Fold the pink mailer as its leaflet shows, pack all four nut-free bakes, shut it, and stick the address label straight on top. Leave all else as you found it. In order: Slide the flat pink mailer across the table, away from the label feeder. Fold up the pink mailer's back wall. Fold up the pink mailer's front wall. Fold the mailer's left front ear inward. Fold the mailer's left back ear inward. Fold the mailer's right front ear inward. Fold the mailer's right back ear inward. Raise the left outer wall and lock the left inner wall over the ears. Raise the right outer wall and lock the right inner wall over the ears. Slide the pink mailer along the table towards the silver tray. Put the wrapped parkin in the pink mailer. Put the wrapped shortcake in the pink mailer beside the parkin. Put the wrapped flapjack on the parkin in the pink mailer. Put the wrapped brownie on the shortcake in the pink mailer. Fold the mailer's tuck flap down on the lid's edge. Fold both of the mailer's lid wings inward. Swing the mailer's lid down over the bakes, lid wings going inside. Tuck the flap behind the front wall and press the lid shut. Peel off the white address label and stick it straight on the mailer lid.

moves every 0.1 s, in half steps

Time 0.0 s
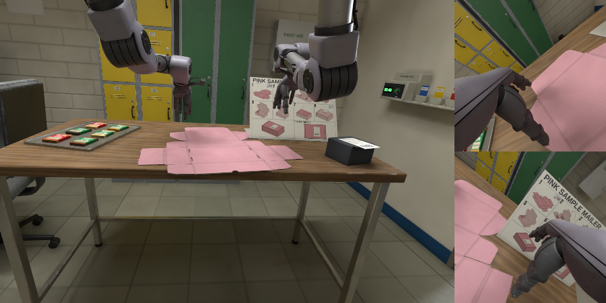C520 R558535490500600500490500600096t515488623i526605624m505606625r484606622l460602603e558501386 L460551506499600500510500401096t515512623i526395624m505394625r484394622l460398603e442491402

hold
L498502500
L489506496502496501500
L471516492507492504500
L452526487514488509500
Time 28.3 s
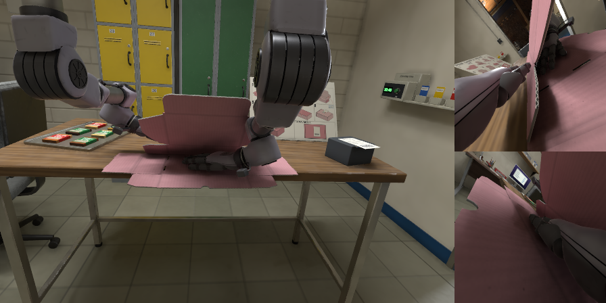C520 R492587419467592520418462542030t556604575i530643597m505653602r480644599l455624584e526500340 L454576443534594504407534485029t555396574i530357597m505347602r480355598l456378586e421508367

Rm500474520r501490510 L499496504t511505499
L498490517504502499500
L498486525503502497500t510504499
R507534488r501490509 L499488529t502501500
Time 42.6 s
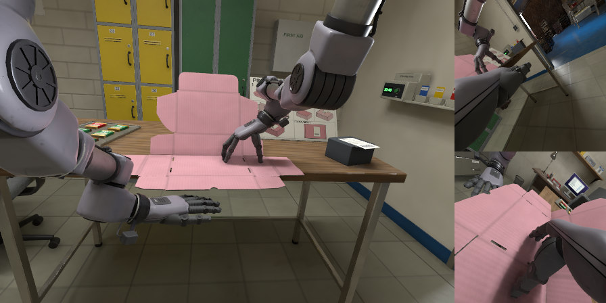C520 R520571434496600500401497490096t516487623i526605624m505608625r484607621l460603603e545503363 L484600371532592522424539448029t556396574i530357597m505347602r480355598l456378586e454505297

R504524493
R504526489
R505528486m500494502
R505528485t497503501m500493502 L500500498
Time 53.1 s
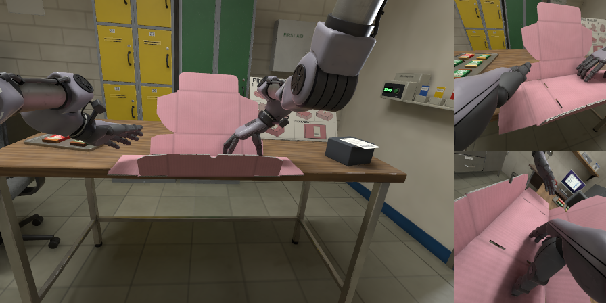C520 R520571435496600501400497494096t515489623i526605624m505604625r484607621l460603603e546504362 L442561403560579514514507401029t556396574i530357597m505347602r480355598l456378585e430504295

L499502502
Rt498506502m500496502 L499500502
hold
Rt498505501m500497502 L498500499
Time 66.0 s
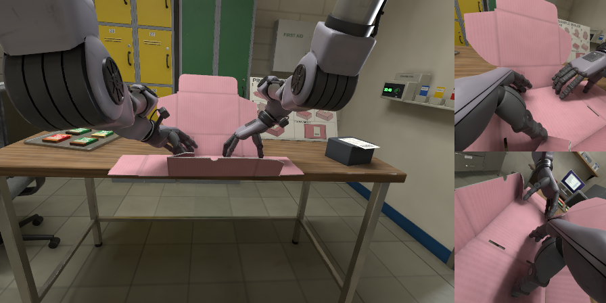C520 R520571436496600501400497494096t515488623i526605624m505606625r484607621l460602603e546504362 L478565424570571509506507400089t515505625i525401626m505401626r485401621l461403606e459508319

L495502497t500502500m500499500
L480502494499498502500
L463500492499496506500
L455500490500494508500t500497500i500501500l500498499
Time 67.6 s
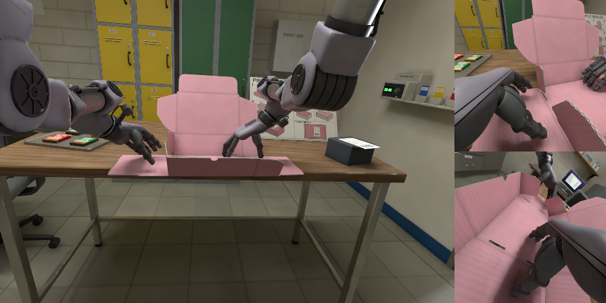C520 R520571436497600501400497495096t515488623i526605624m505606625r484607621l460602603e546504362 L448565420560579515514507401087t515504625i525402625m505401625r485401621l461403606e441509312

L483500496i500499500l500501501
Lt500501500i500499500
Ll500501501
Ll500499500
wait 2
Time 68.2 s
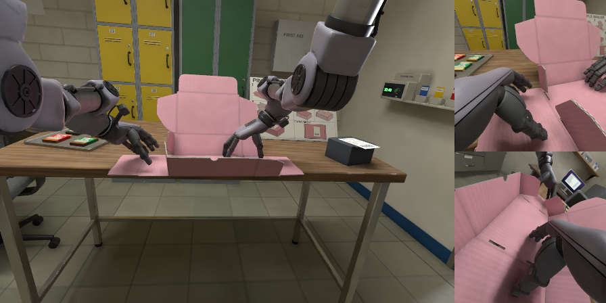C520 R520571436497600501400497495096t515488623i526605624m505606625r484607621l460602603e546504362 L448565420560578515514507401090t515505624i525401625m505401625r485401621l461403606e439508312

hold
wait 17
L498466499504520509500t500502500i500498500m500498500r500498500l500498499
L500430498509542519500t500505499i500495500m500495500r500495500l499496498
L498408500511552522500i500497500
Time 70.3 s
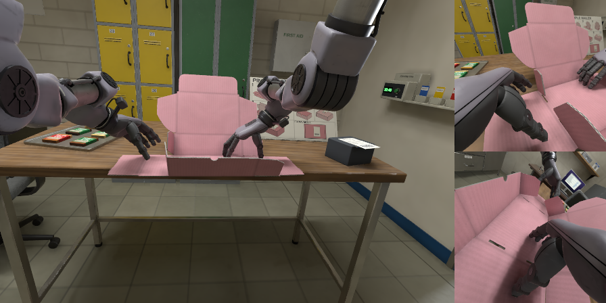C520 R520571436497600501400497495096t515488623i526605624m505607625r484607621l460602603e546504362 L448558420557582509501511401094t515508624i526398625m505399625r484399622l461401605e437508313

L500410500513552521500i500498500
L502416501513554521500
L509430502511554522500
L521458501511552522500
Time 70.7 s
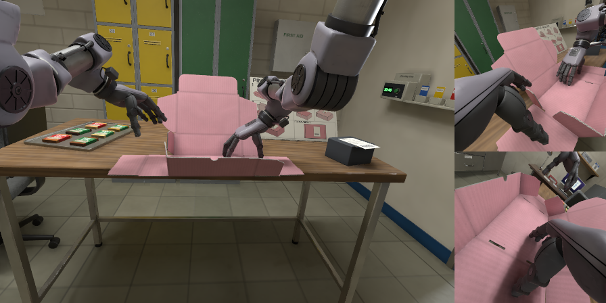C520 R520571436497600501400497495096t515488623i526605624m505606625r484607621l460602603e546504362 L448541420544590498462517409096t515510624i526396625m505396625r484396622l461399604e431508320

L533490502511552522500
L546522503513554521500
L553548506513552521500
L556564503511552522500
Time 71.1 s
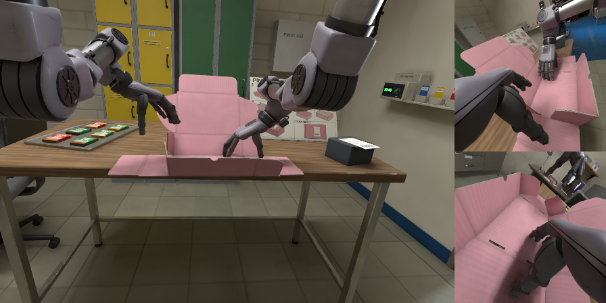C520 R520571436497600501400497494096t515488623i526605624m505606625r484607621l460602603e546504362 L456544421528596494430516431096t515510623i526396625m505396625r484396621l461399604e442509331

L552568504512552524500
L537572501514552523500
L524578498513552521500
L513584495514554523500
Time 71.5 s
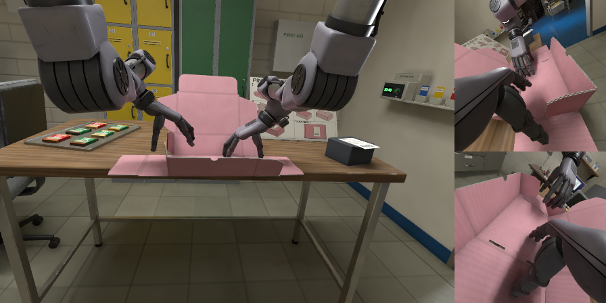C520 R520571436497600501400497494096t515488623i526605624m505607625r484607621l460602603e546504362 L465560422510599495407508463096t515510623i526396625m505396625r484396621l461399604e454507340

L505578497511548522500
L501552496508532515500
hold
Rm500497501
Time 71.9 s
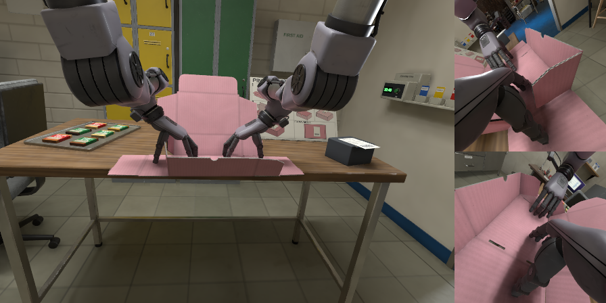C520 R520571436497600501400497494096t515488623i526605624m505606625r484607621l460602603e546504362 L465570422500600500401500486096t515510623i526396625m505396625r484396621l461399604e456505345

hold
Rt500504501 Lm500500501
Rm500497502
Lm500500501
R500526490 L497504495
R502520489 L497506495
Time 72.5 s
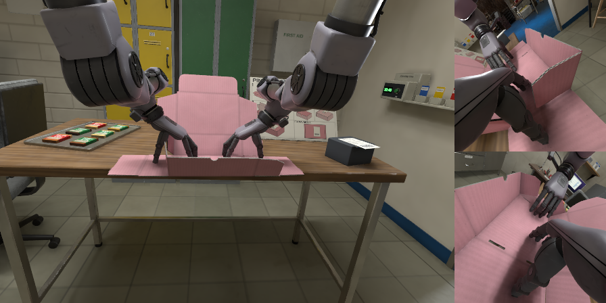C520 R520571436497600501400497494096t515488623i526605624m505606625r484607621l460602603e546504362 L465570422500600500401500486096t515510624i526396625m505396625r484396621l461399604e456505345

R502514489m500497503 L497508497
R500512490 L497510497
hold
R494512493497502497500 L490508502
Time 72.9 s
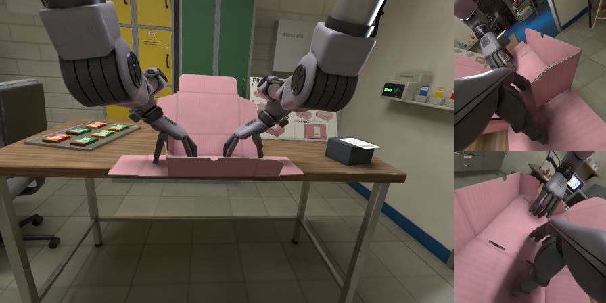C520 R520571436497600501400497495096t515489623i526605624m505606626r484607621l460602603e546504362 L465570422501600500401501487096t515510624i526396625m505396625r484396621l461399604e456505345

R490512494 L485508506499500504500
R486512495497504497500m500498501 L480508511499502504500
R485512495t501502500 L478508511499502504500m500503502
R483512498499504494500m500502500 L477508514499502504500m500505502
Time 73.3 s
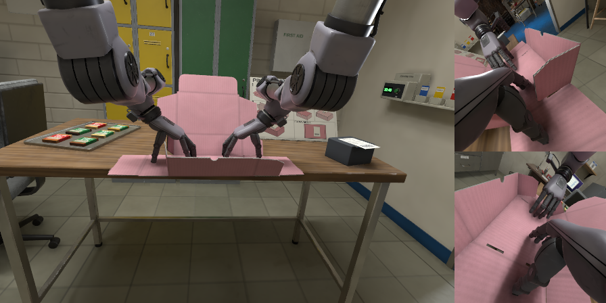C520 R519570435496600500400496497096t515490623i526605624m505601627r484607621l460602603e545504362 L463571424501600500401501489096t515510624i526396625m505390624r484396621l461399604e453504348

R483512498499504494500m500505500 L476508512m500507502
Rm500505500 L483508506499500504500m500509502
R495510495499502496500t501502501m500505500 Lm500511502
Lm500511502
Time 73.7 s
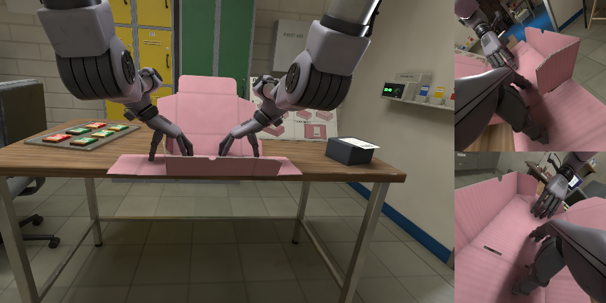C520 R517571436497600501400497499096t515491623i526605624m505606626r484607621l460602603e543504362 L461571426501600501400501491096t515510624i526396625m505391624r484396621l461399604e451504351

Rm500502500 L495508495m500511502
Rt501501500 Lm500512502
hold
Rm500502500 Lm500513503
R495510495 L493508496m500514503
R493512496 L487510499m500515503
R489512496500502498500m500501500 L482510502497500505500m500515502
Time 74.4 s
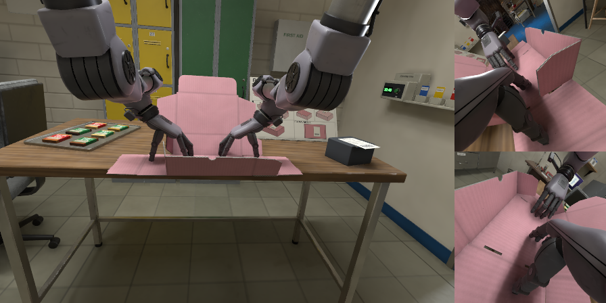C520 R517571436498600501400498499096t516491623i526605624m505606625r484607621l460602603e543504362 L461571426502600501400502491096t515511623i526396625m505392625r484396621l461399604e451504351

R485510497500504498500 L479510505497502505500
R483510498498504499500m500502500 L477510506m500516502
R487510497498504499500 L480510503499500506500t499499499
R491510496t500503501 L485510499499500506500
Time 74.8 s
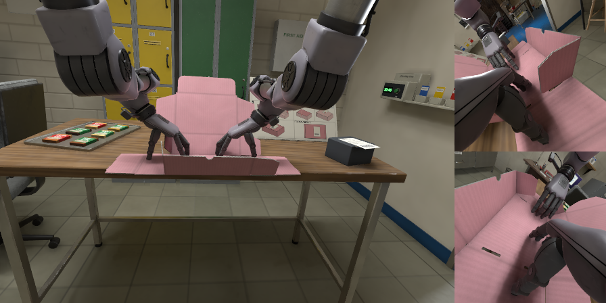C520 R514571437498600500400498501096t516490623i526605624m505609625r484607621l460602603e541503362 L458570428502600501400502493096t515510623i526396625m505398625r484396621l461399604e449503354

Rm500499501 L489510496t499500500m500510502
Rm500498501 Lt500501501m500508502
Rm500498501
Rt499503500m500498501 Lm500507501
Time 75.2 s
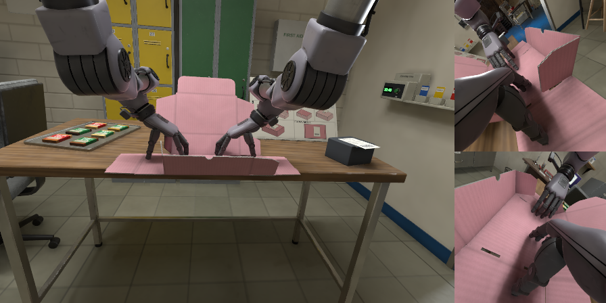C520 R514571437498600501400498502096t516489623i526605624m505608625r484607621l460602603e541503362 L458570429502600501400502493096t514511623i526396625m505398626r484396621l461399604e448503354

Rm500497501
Lm500507501
Rt499504501 Lm500506501
Rm500496501 L494514493
R497510495 L494520491m500506502
L495522489m500505502
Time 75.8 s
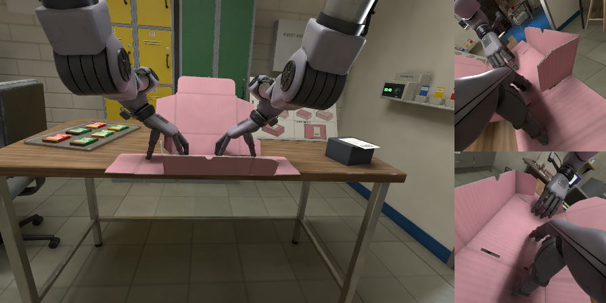C520 R514571437498600501400498502096t515489622i526605624m505607625r484607621l460602603e541503362 L457571429502600501400502493096t515510624i526396625m505398625r484396621l461399604e448503354

Rm500496502 L494524485
Rt500504501 L496524482
L497524480t501500500m500504503
Rt500503501
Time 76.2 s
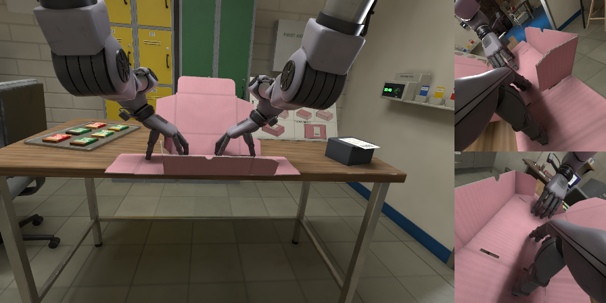C520 R514571437497600500400497501096t515490623i526605624m505606625r484607621l460602603e541503362 L457571428502600502400502493096t514511623i526396625m505397625r484396621l461399604e448503353

hold
L498526482494500508500
Lm500503503
Rm500498501
Lt502499501
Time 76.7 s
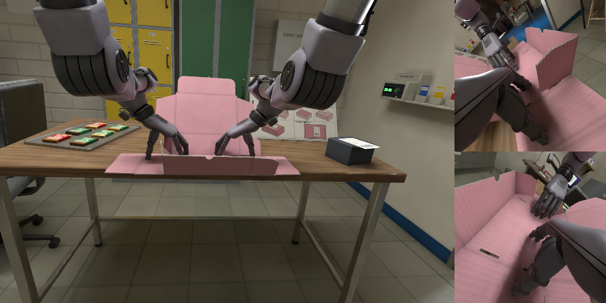C520 R513571437497600500400497501096t515489623i526605624m505606626r484607621l460602603e541503362 L457571428503600502400503493096t514511623i526396625m505397625r484396621l461399604e448503353

Lm500502503
Rt499503500m500499501
L497528480t502500500
Lm500501502
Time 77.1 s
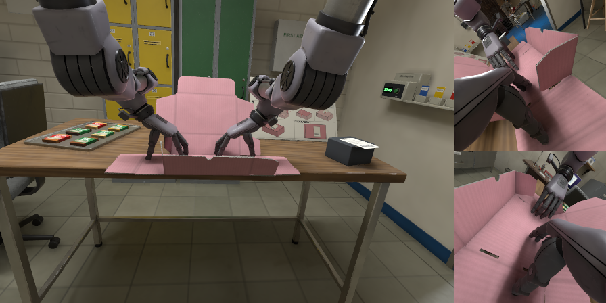C520 R513571437497600500400497501096t515490623i526605624m505606626r484607621l460602603e541503362 L457571428503600502400503493096t515510624i526396625m505397626r484396621l461399604e448503353

Lt503500500
R501496494500500500500t500505503i499495501m500497500r500497500l500498501
R502484491500502498500t500504502i499494501m500495500r501494500l501496502 Lt503501500m500501502
R506472490498506500500 Lm500501502
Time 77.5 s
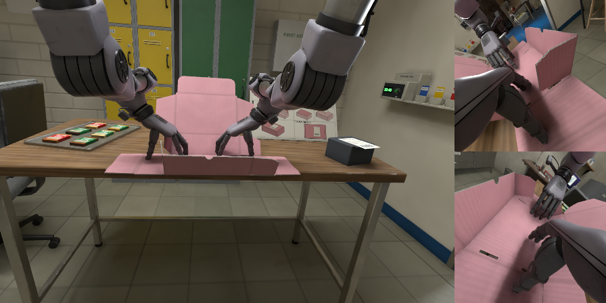C520 R513569437497600501400497501094t515493624i525601625m505603626r484604622l461600604e541504361 L457571428503600502400503493096t515509624i526396625m505396625r484396621l461399604e448503353

R513472487495512503500m500496500r500496500
R524476482492522508500t500506501i500497501m500500499l500498501
R538480477486534511500t500499500i500500499m500499500 Lt503502499
R549484472483542516500t500499500i500501500m500499500 Lm500501502
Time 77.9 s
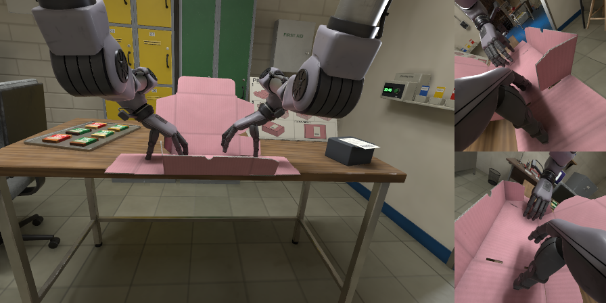C520 R518563434490599495402491520088t515496625i525598625m505601625r484600621l461597606e546506356 L457571428502600502400503493096t515510624i526396625m505396625r484396621l461399604e448503353

R554486469482548519500i500501499
R556486466480550519500 Lt502502499
R558486466480552519500
R560484465480552521500
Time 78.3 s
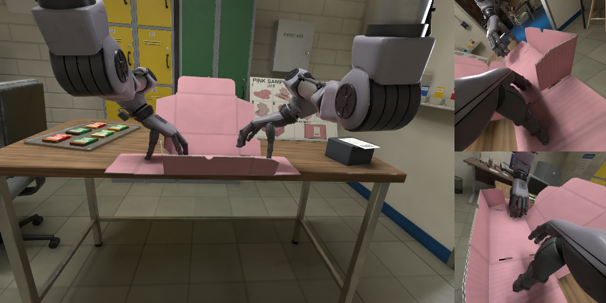C520 R529559428474596488418484555090t515494625i525599625m505599625r484600621l461597606e561508344 L457571428503600502400503493096t516511623i526396625m505396625r484396621l461399604e448503353

R557484464480552521500 Lt501503499
R556486466480552521500 Lt501504498
R556486466480552519500 Lt500503498
R553490465480550519500 L502528481m500501502
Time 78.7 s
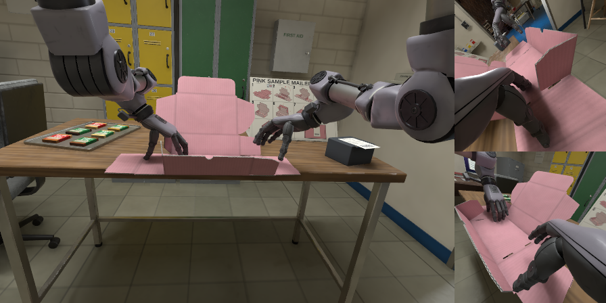C520 R539555422456589489446484583090t515494625i525599625m505599625r484600621l461597606e577506329 L457571428503600502400503492096t516514621i526396625m505395625r484396621l461399604e447503353

R548500468480552519500i500500501
R537516475480552521500
R526534481482552519500 L500528482t499500500
R517540486483544516500
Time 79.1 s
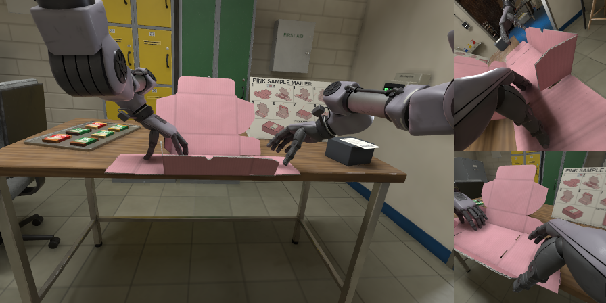C520 R545559418441581496481491598090t515494625i525599626m505599625r484600621l461597606e584503318 L457571428504600502400504492096t516514621i526396625m505395625r484396621l461399604e447503353

R508528490490524509500
R503510495497508503500 Lt499500500
R503502495 L502528483
Lt498500500
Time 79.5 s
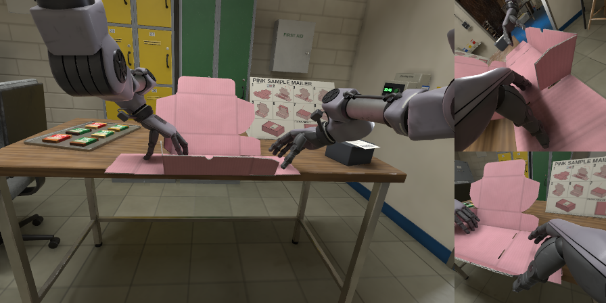C520 R546561418438579498488493599090t515494625i525599626m505599625r484600621l461597606e582503316 L457571428503600502400504492096t516514621i526396625m505395625r484396621l461399604e447503353

Lm500502503
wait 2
R504502493
R506502490
R506502490
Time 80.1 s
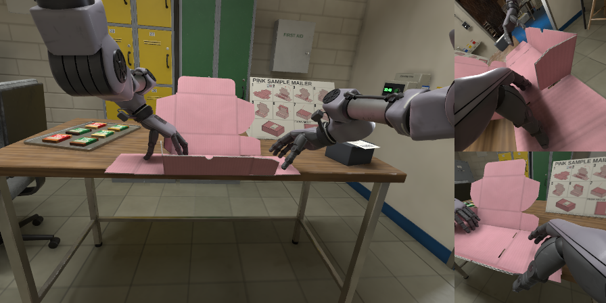C520 R546561417438579498488493599090t515494625i525599626m505599625r484600621l461597606e582503316 L457571428504600502400504492096t515514621i526396625m505395625r484396621l461399604e447503353

hold
Lm500502504
hold
R503502495
R482510500 Lt499500500
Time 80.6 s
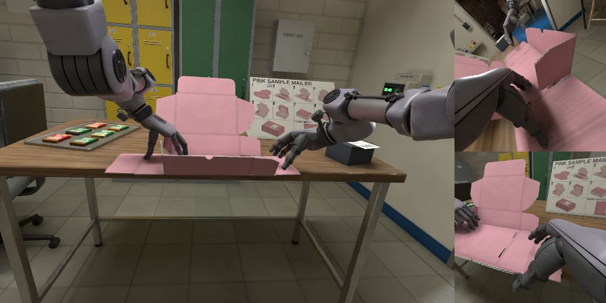C520 R546561417439579498488493599090t515494625i525599626m505599625r484600621l461597606e582503316 L457571428504600503400504493096t514514621i526396625m505395626r484396621l461399604e447503353

R455518511
R440520525 L502530481m500502502
R447514537
R455508544
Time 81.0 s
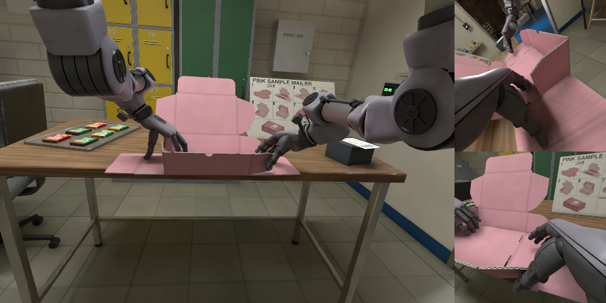C520 R534564424438579498488493599090t515494625i525599626m505599625r484600621l461597606e570507321 L457571428504600503400504493096t514514621i526396625m505395626r484396621l461399604e447503353

R459504543
R456502531500500500500 Lt501500500
R451502518
R446502507t501503500 L502528481m500502502
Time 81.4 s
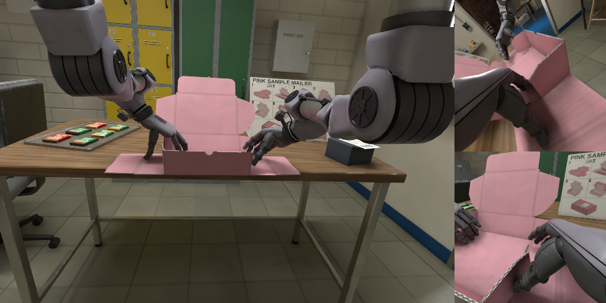C520 R524565431438579498488493599091t514493624i525599626m505599625r484600621l461597606e559509328 L457571428504600503400504493096t514515621i526396625m505396625r484396621l461399604e447503353

R445504501
R460502497
Rt502502500
Rt502501500
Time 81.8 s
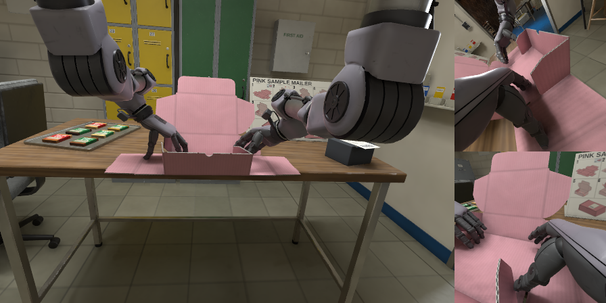C520 R518565431438579498488493599088t515496624i525599626m505599625r484600621l461597606e551509329 L457571428504600503400504493096t514514621i526396625m505395625r484396621l461399604e447503353

Rt502500500 Lt501500500
L502528481
hold
Rt501499501
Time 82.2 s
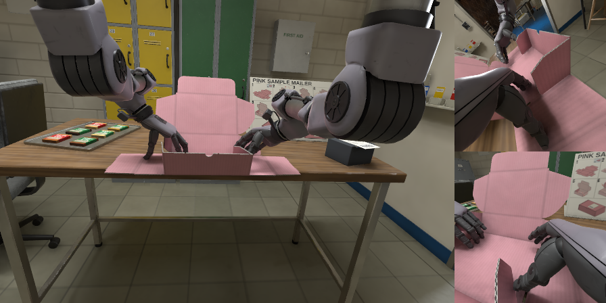C520 R518565431438579498488493599089t515496624i525599626m505599625r484600621l461597606e551509329 L457571428504600503400504493096t514515620i526396625m505395625r484396621l461399604e447503353

R502504493
Rt501499500
hold
hold
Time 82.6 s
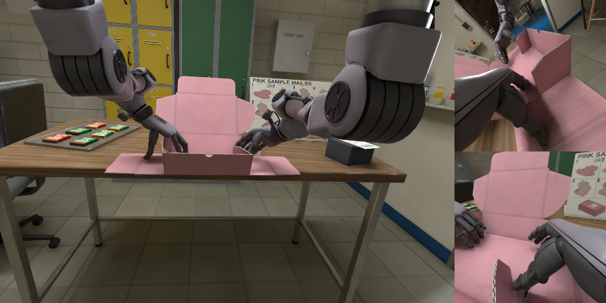C520 R518565431438579498488493599089t516495625i525599626m505599625r484600621l461597606e551509329 L457571428504600503400504493096t515514620i526396625m505395625r484396621l461399604e447503353

Rt500499500 Lm500503503
R518502496
R555502499t500498500
R594502504
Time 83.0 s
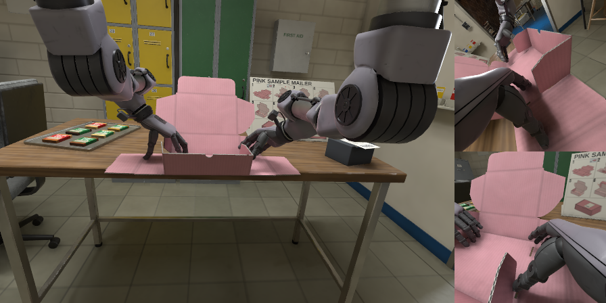C520 R524565432438579498488493599090t516494625i525599626m505599625r484600621l461597606e555509330 L457571428504600503400504493096t515514621i526396625m505395625r484396621l461399604e447503353

R609502507
R604502514t499501500
R590502526
R572500542
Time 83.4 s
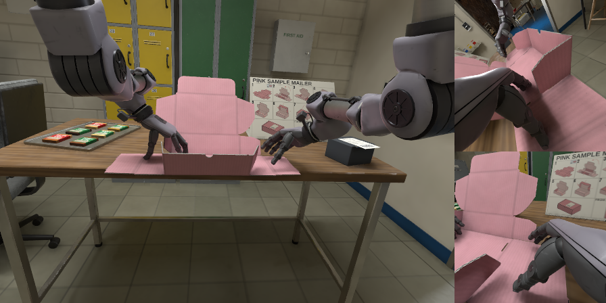C520 R544565437438579498488493599090t515494625i525599626m505599625r484600621l461597606e574507334 L457571428504600503400504493096t515515620i526396625m505395625r484396621l461399604e447503353

R543500560
R510502568
R477502559
R458502531
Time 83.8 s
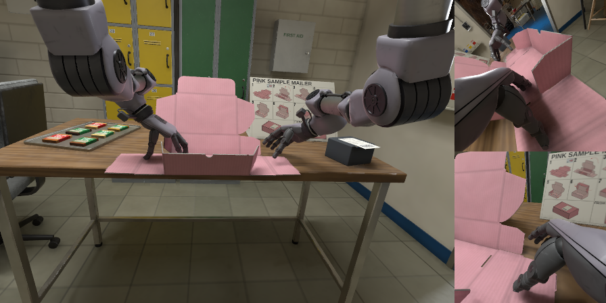C520 R544565451438578498488493599090t515494625i525599626m505599625r484600621l461597606e574506348 L457571428504600503400504493096t515515620i526396625m505396625r484396621l461399604e447503353

R449502492
R456504455
R468504425
R471504414i500499500
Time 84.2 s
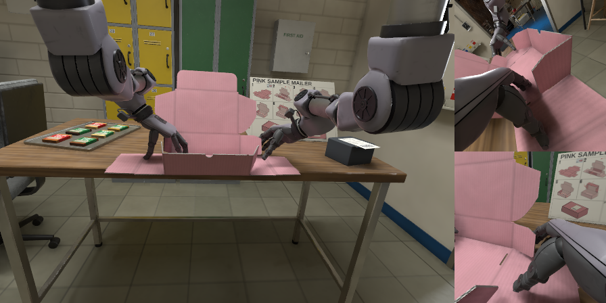C520 R535565442438579498488493599090t515494625i525600626m505599625r484600621l461597606e567508342 L457571428504600503400504493096t515515620i526396625m505395625r484396621l461399604e447503353

R461504423
R445502441
R430502463499498504500i500499500
R424502475499498506500
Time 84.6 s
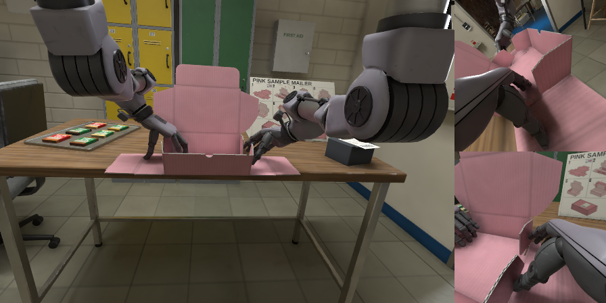C520 R523565432437578498488493599090t514494625i525600625m505599625r484600621l461597606e558509330 L457571428504600503400504493096t515515620i526396625m505396625r484396621l461399604e447503353

R426504483498498507500t501500500
R430504484498498509500
R436502489498498509500
R446502488498500509500
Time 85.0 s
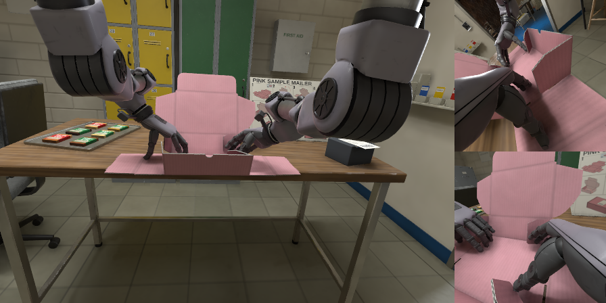C520 R509565430433574497488493599089t515495625i525599625m505599625r484600621l461597606e547509329 L457571428504600503400504493096t515515620i526396625m505396625r484396621l461399604e447503353

R469502491 Lm500502502
hold
Rt501499499
hold
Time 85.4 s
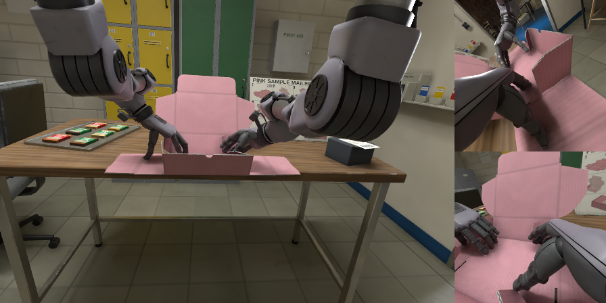C520 R506565430432573497488493599089t515495625i525599625m505599625r484600621l461597606e544508329 L457571428504600503400504493096t515515620i526396625m505395625r484396621l461399604e447503353

Rm500501500
Rt500498500 Lm500503503
hold
hold
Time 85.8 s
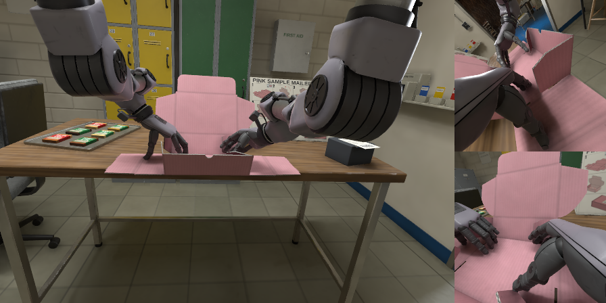C520 R506565430432573497488493599089t516494625i525599625m505599625r484600621l461597606e544508329 L457571428504600503400504493096t515515620i526396625m505395625r484396621l461399604e447503353

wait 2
Rt499499500
R516502496500500498500
R534502498501500496500t499499499m500502499
R547502499501500494500t499499499
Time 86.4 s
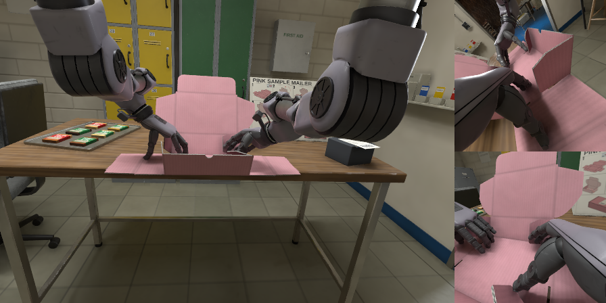C520 R510565430433574497488493599090t515494624i525598626m505600625r484600621l461597606e546509329 L457571428504600503400504493096t515515620i526396625m505395625r484396621l461399604e447503353

R549502499501500494500i500501500m500501500 Lt500500501
R543500500501500494500m500499501
R543500500 Lm500503503
R537502499499500496500m500499500 Lt500499500
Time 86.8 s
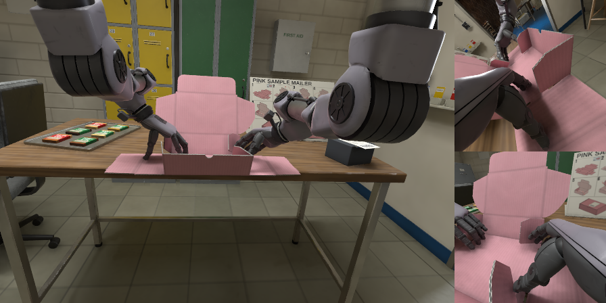C520 R519565431436577498488493599091t515494624i525599626m505600626r484600621l461597606e553509330 L457571428504600503400504493096t515515621i526396625m505395625r484396621l461399604e447503353

R533502498499500496500
R528502497501500496500
R528502497t500500501 Lm500503503
R530502497t500501501
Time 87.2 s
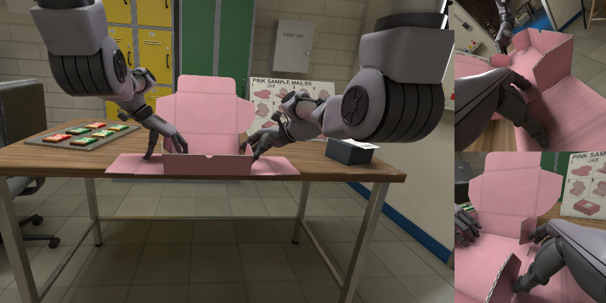C520 R524565432437578498487493599092t514493624i525599626m505599625r484600621l461597606e557509330 L457571428504600503400504493096t515515621i526396625m505395625r484396621l461399604e447503353

R534502498500500498500
R548500501
R564502503
R554502502
